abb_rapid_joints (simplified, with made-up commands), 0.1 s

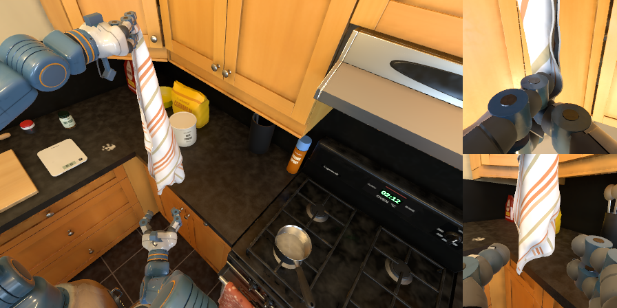R joints -3 48 10 140 145 81 -114, 436 81 1140, 67 74 9, 74 -67 0, 60, tips 0 -42 116, 15 40 117, -15 40 117. L joints -85 25 -96 70 -13 20 -72, 566 247 1665, 97 26 0, -26 97 0, 0, tips 0 -1 112, 23 4 113, -22 -1 116. Torso joints 270. Camera 296 -293 1870, 53 41 -74, 67 -74 8
T_ROB_R: MoveAbsJ [-3.1,48.0,10.4,139.6,145.0,81.4,-114.1], v10, fine, tool0;
T_ROB_R: g_MoveTo 59.6;
T_ROB_R: Set_thumb [0.0,-41.9,116.3];
T_ROB_R: Set_index [15.4,40.5,117.2];
T_ROB_R: Set_middle [-15.0,40.2,117.2];
T_ROB_L: MoveAbsJ [-84.9,25.4,-96.0,70.1,-13.3,19.7,-71.9], v10, fine, tool0;
T_ROB_L: g_MoveTo 0.0;
T_ROB_L: Set_thumb [0.0,-1.5,112.2];
T_ROB_L: Set_index [23.5,3.6,112.7];
T_ROB_L: Set_middle [-22.3,-1.5,116.0];
Set_torso [269.9];

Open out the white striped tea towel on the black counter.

T_ROB_R: g_MoveTo 59.4;
T_ROB_R: Set_thumb [0.0,-41.6,116.2];
T_ROB_R: Set_index [15.0,39.8,117.7];
T_ROB_R: Set_middle [-15.0,40.4,117.9];
T_ROB_L: Set_thumb [0.0,-13.6,100.7];
T_ROB_L: Set_index [15.0,9.7,107.9];
T_ROB_L: Set_middle [-15.6,10.6,107.8];
